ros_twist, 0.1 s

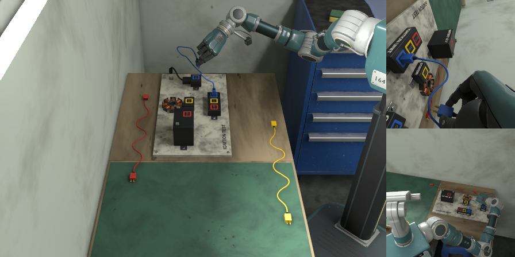R 230 -668 144, 47 -51 -72, 81 58 12, 7, tips 16 31 124, 16 60 126, 7 45 62, -10 43 56, -22 42 51. Base. Camera 1327 398 1096, -54 -54 -65, -71 71 -1

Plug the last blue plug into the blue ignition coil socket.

twist: {linear: {x: -0.036, y: -0.072, z: -0.066}, angular: {x: -0.57, y: -0.09, z: 0.32}}
gripper: {position: 0.000}
thumb: {thumb_x: 0.000, thumb_y: 0.000, thumb_z: 0.000}
index: {index_x: 0.000, index_y: 0.000, index_z: 0.000}
middle: {middle_x: 0.000, middle_y: 0.000, middle_z: 0.000}
ring: {ring_x: 0.000, ring_y: 0.000, ring_z: 0.000}
little: {little_x: 0.000, little_y: 0.000, little_z: 0.000}
cmd_vel: {linear: {x: 0.000, y: 0.000}, angular: {z: 0.00}}
